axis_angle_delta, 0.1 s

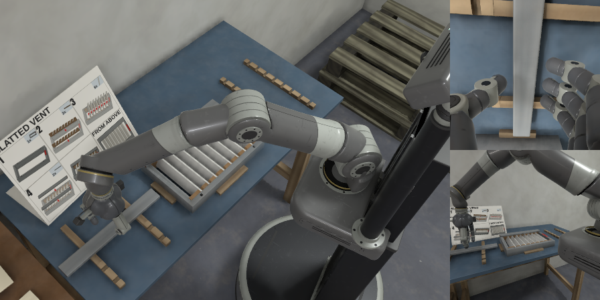R 610 405 80, 1 -1 -100, 97 -25 2, 50, tips 0 -38 175, 30 36 178, 0 35 178, -30 36 178. Camera 76 880 1392, 22 -54 -81, -89 -46 6

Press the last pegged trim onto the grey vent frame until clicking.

position: 0.0 0.0 -0.3; rotation: 0.89 -0.44 0.16 0.3; gripper: 5.0; thumb: 0.0 0.0 0.0; index: 0.0 0.0 0.0; middle: 0.0 -0.1 0.0; ring: 0.0 0.0 0.0
